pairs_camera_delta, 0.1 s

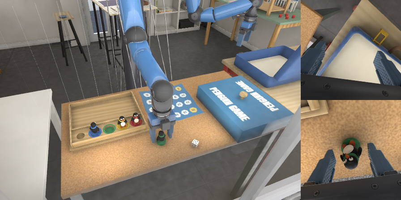R 44 148 790, 2 80 59, 94 -21 26, 62. L 565 -358 1191, 0 77 64, 70 -46 55, 94. Base. Camera 655, 0 -77 -64

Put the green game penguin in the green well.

R: position x=+0 y=+0 z=+0 grip=-40 | L: position x=+0 y=+0 z=+0 | base forward=+0 left=+0 turn_left=+0.0
